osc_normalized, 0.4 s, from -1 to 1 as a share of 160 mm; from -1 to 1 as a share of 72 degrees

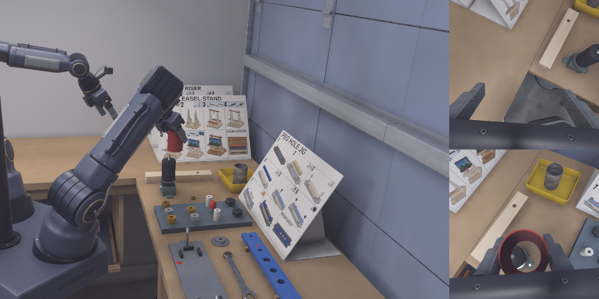R 599 -61 225, 60 -3 -80, -5 -100 0, 53. L 514 196 259, 48 -14 -86, -27 -96 0, 110. Base. Camera -580 -1051 747, 78 52 -34, 58 -81 7

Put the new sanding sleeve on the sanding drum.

[0.017, 0.167, -0.150, 0.000, 0.000, 0.000, 0.08, 0.001, 0.003, -0.001, 0.000, 0.000, 0.000, -1.00, 0.000, 0.000, 0.000]
